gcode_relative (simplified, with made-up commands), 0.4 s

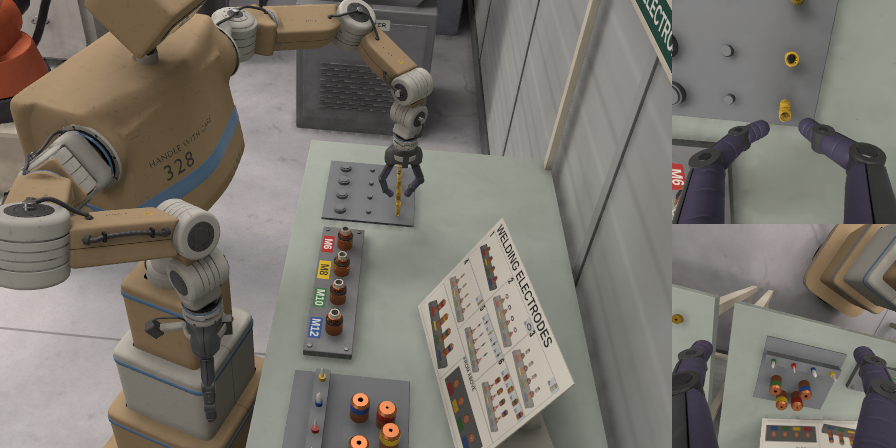R 318 -342 275, 0 0 -100, -50 87 0, 126, tips 0 -74 146, 0 74 147. L 373 466 85, 0 0 -100, 90 44 0, 26, tips 0 22 146, 0 -21 147. Base. Camera 758 -942 1245, -27 70 -66, 92 39 4

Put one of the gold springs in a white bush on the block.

T2 G91 G1 X1.2 Y-0.5 Z-11.6 A0.0 B0.0 C0.0 S25.7
